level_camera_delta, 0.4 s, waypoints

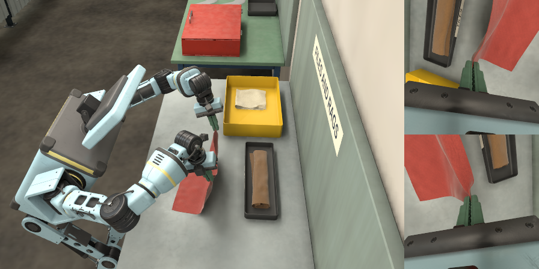R 1 1070 997, 32 94 12, 94 -31 -14, 2. L 30 1073 1286, 29 94 -19, -95 30 3, 2. Base. Camera 1276, -2 65 76, 100 3 0

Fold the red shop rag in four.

R535549497497500497499 L535549498502500497498 B500500500
